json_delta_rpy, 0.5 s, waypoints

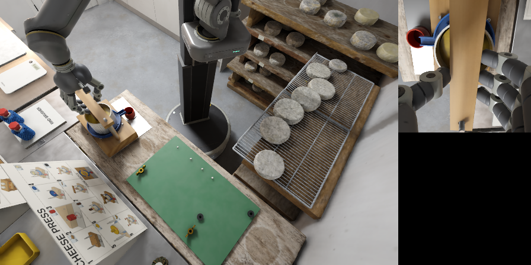R 242 -570 212, 2 -2 -100, 44 -90 2, 35, tips 0 -30 175, 30 28 178, 0 28 178, -30 28 178. Base. Camera 827 -331 856, -44 19 -88, 31 95 5

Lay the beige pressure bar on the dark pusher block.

{"arm": {"position": {"x": 0.1, "y": 0.3, "z": -4.7}, "grip": 0.27, "thumb": {"thumb_x": 0.0, "thumb_y": -4.3, "thumb_z": 0.0}, "index": {"index_x": 0.0, "index_y": 3.7, "index_z": 0.1}, "middle": {"middle_x": 0.0, "middle_y": 3.7, "middle_z": 0.1}, "ring": {"ring_x": 0.0, "ring_y": 3.7, "ring_z": 0.1}}}
